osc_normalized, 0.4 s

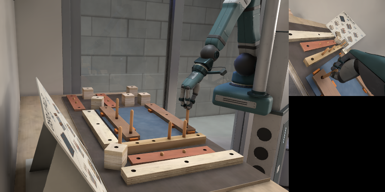R 138 408 132, 2 2 -100, 21 98 2, 2, tips 16 37 124, 24 53 126, 6 55 125. Base. Camera -357 1334 414, 60 -77 -24, -78 -62 5

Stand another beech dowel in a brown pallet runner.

[-0.002, 0.001, -0.044, 0.017, -0.010, 0.015, 1.00, 0.000, 0.000, 0.000, 0.000, 0.000, 0.000, 0.000, 0.000, 0.000, 0.000, 0.000, 0.000]
